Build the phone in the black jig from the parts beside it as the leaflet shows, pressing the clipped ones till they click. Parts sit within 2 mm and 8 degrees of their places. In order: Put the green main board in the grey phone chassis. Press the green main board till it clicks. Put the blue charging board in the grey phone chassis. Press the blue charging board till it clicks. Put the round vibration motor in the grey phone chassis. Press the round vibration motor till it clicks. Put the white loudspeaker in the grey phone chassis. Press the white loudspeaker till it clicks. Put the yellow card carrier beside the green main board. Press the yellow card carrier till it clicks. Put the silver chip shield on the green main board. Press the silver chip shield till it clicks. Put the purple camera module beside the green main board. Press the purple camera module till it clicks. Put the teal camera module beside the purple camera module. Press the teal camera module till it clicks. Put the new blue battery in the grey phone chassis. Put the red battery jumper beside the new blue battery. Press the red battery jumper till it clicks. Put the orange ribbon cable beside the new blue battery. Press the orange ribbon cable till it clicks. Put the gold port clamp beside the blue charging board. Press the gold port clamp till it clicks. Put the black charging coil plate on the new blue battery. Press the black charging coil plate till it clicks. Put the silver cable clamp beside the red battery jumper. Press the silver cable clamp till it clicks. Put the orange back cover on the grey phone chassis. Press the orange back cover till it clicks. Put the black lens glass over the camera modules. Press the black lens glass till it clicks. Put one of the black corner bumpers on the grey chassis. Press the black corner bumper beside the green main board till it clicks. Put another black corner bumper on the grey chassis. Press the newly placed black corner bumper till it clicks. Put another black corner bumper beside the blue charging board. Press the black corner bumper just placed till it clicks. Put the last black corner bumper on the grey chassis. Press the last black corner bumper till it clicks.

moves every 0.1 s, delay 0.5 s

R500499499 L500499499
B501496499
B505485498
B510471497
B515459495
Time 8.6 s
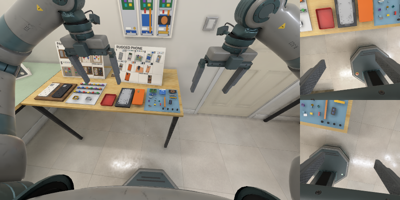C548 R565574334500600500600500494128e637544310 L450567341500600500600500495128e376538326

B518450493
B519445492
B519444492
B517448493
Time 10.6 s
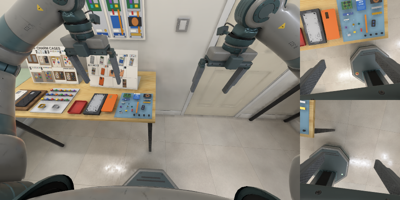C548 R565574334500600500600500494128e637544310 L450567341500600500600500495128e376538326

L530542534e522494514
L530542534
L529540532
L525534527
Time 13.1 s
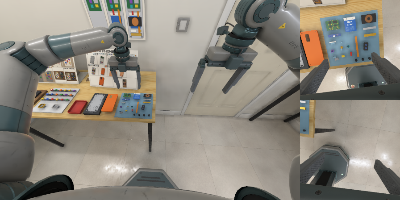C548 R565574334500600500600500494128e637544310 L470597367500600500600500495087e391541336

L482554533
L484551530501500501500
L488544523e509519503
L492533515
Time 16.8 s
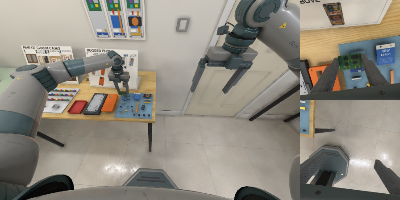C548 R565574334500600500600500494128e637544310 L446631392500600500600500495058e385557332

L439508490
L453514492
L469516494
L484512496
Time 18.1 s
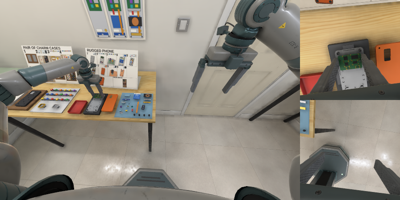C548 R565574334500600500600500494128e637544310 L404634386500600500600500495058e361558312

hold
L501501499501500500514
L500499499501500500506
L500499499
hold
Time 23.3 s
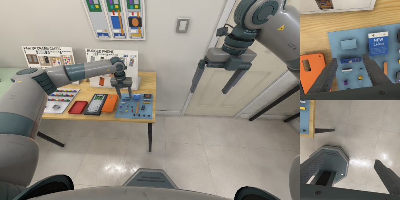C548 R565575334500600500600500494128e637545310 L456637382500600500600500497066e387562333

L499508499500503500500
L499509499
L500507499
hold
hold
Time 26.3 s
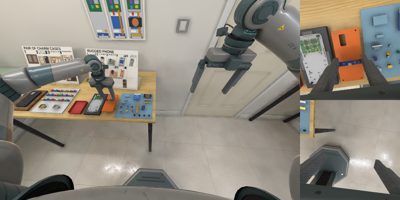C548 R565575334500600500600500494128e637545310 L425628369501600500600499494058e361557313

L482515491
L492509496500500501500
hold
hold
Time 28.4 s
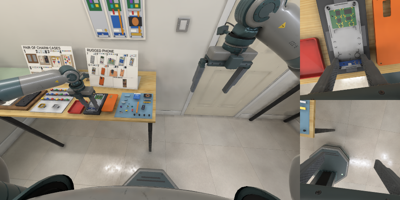C548 R565574334500600500600500494128e637544310 L403636359500600500600500494057e348557295

L500490493
L500494488
L501497489
hold
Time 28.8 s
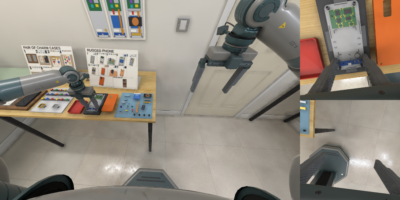C548 R565574334500600500600500494128e637544310 L403636359500600499600500494063e348557294

L501499497
L500499498500500500460
L500499499500500500460
L500499499500500500460
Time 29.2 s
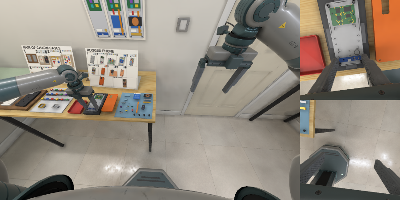C548 R565574334500600500600500494128e637544310 L402634356500600500600500495063e347556292

L501499499500500500477
L501499499
hold
hold
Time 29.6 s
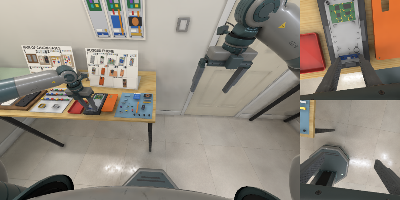C548 R565574334500600500600500494128e637544310 L402634356500600500600500495023e347556292

L500501499
L500504499
L500507499
L501509499
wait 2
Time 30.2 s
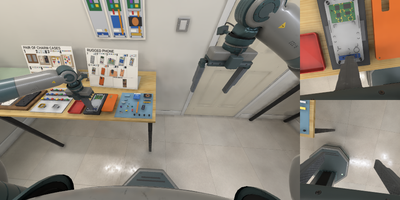C548 R565574334500600500600500494128e637544310 L403634356500600499600500495000e347556292

L501502499500500500500
L501500499
L501499499
hold
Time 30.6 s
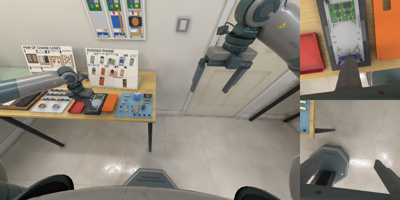C548 R565574334500600500600500494128e637544310 L402636356500600500600500495000e347557292

hold
L501495499
L502490499
L509482501500501500500
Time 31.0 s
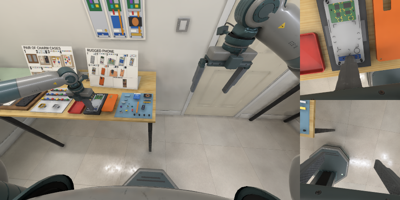C548 R565574334500600500600500494128e637544310 L402636356500600500600500495000e347557293

L520478503500502500519
L537479506500505500500e516492528
L551483508500506500500
L560488510500508500500
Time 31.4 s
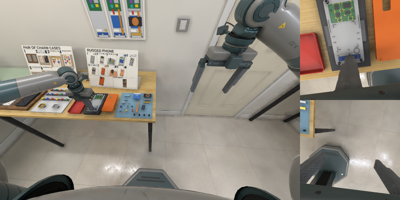C548 R565574334500600500600500494128e637544310 L403635356500600500600500495000e347557292

L564493511500508500500
L565498511500508500500
L566501511500508500500
L565505510500508500500
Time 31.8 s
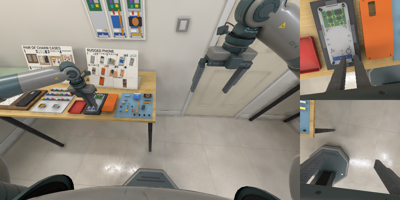C548 R565574334500600500600500494128e637544310 L413629358500600500600500490019e351555299

L564509510501508500500
L560514510501508499500e547509538
L555518509501507499500
L540520506500505499500
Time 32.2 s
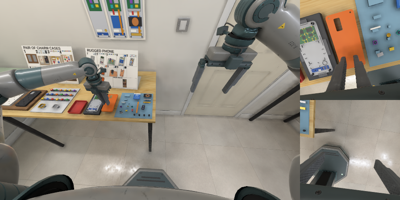C548 R565574334500600500600500494128e637544310 L434628362500600499598500481019e363556315

L526520503500504499500
L512514501
L505507500
L502501500501500500500
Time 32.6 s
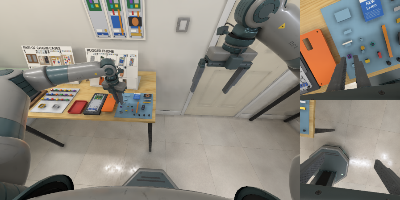C548 R565574334500600500600500494128e637544310 L454632365499600500596500472019e379559328

hold
L500499499
hold
L499503499
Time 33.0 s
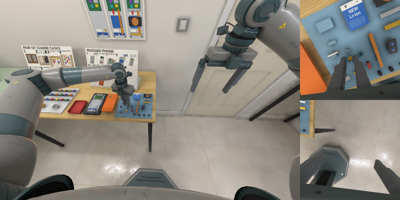C548 R565574334500600500600500494128e637544310 L461637366500600499595500469019e384562331

L499509499
L499512499
L500510499
L500506499
hold
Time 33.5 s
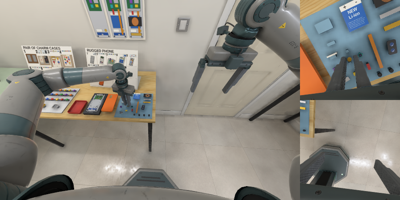C548 R565574334500600500600500494128e637544310 L461638366500600500595500469019e384562331

hold
hold
L500499499500500500497
L500499499500500500496
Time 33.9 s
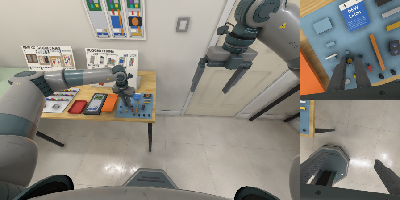C548 R565574334500600500600500494128e637544310 L461641366500600500595500469019e385564331

L500499499500500500497
hold
L500499499500500500497
hold
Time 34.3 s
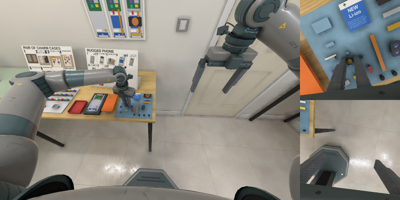C548 R565574334500600500600500494128e637544310 L461642366500600500595500469018e385564331

L500499499
hold
L500498500
L501497503
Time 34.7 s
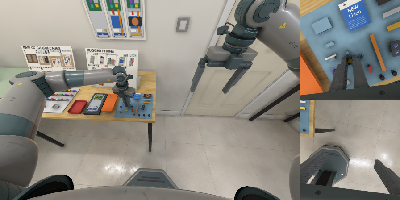C548 R565574334500600500600500494128e637544310 L461642366500600500595500469012e385564331

L501497504500500500497
L501499503
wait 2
L500500499501500500508
hold
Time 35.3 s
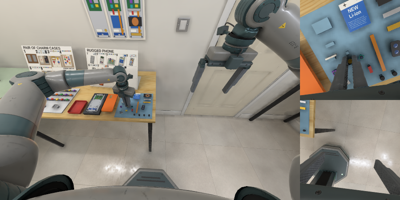C548 R565574334500600500600500494128e637544310 L462641367500600500595500469011e385564332

hold
hold
hold
hold
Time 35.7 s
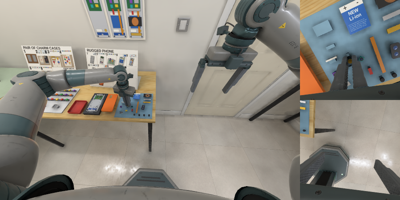C548 R565574334500600500600500494128e637544310 L462641368500600500595500469014e385564332

hold
hold
L499499499
hold
L499500499
hold
hold
L499499499
L498499498
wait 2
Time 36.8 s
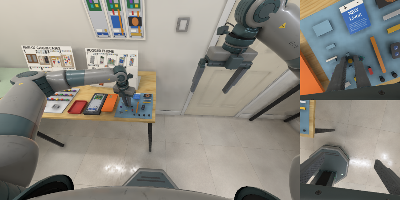C548 R565574334500600500600500494128e637544310 L462642367500600500595500469019e385564332

hold
L500499499500500499497
L500499499500500499496
L500499499500500500497
hold
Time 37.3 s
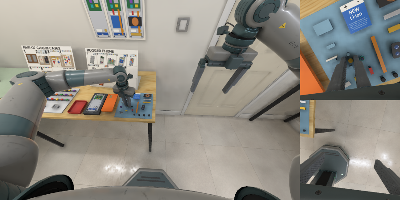C548 R565574334500600500600500494128e637544310 L461642367500600500595500469019e385564331

L500499500500500500497
hold
hold
hold
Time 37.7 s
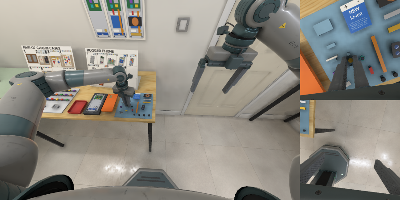C548 R565574334500600500600500494128e637544310 L461642367500600500595500469013e384564331

L500497499
L500493499
L500489499
L500488499
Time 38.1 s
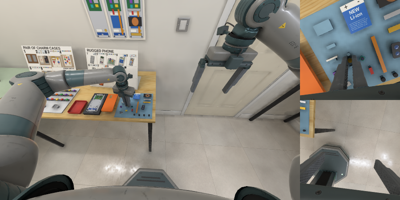C548 R565574334500600500600500494128e637544310 L461642367500600500595500469011e385564331

L494485498
L484480497500498500500
L468476495500496500500
L452477493500493500500
L440481491499492500500
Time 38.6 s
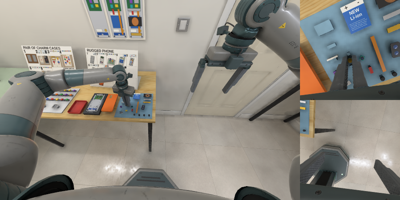C548 R565574334500600500600500494128e637544310 L461639367500600500595500469011e384563331

L433486490499491500500e455488462
L431490490500491500500
L430493490500490500500
L431499490500490501500
